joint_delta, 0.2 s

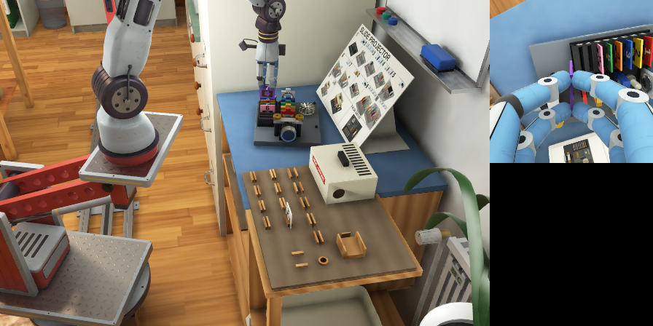R joints -38 19 117 0 44 -50, 648 287 188, 0 0 -100, 3 100 0, 0, tips 19 -7 146, 18 8 146, -18 7 147, -18 -7 147. Torso joints 412. Base. Camera 821 -1081 924, -14 78 -61, 99 17 -1

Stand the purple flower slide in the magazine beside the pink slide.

R471535476506486455500t500505497i500493497m500490495r500510496 B500500500
